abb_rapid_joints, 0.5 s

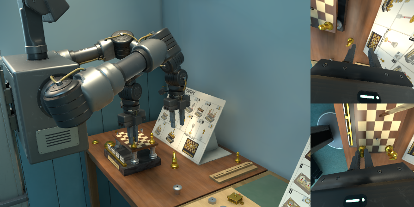R joints 108 -13 -113 105 -59 10 -76, 385 60 143, 0 0 -100, 97 23 0, 13. L joints 103 -2 -115 69 -71 21 76, 591 40 172, 1 0 -100, 100 7 1, 37. Torso joints 735. Base. Camera -112 -1057 674, 46 84 -30, 87 -49 -4
T_ROB_R: MoveAbsJ [107.8,-13.1,-113.4,104.8,-59.2,10.2,-75.9], vmax, fine, tool0;
T_ROB_R: g_MoveTo 12.9;
T_ROB_L: MoveAbsJ [103.1,-1.6,-114.7,69.3,-70.9,20.6,75.9], vmax, fine, tool0;
T_ROB_L: g_MoveTo 36.9;
Set_torso [734.5];
Set_base [0.0,0.0,0.0];

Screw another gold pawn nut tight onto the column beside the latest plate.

T_ROB_R: MoveAbsJ [103.4,-11.6,-108.2,103.7,-66.5,8.1,-18.4], vmax, fine, tool0;
T_ROB_R: g_MoveTo 0.0;
T_ROB_L: MoveAbsJ [103.1,-1.7,-114.7,69.1,-70.9,20.7,75.8], vmax, fine, tool0;
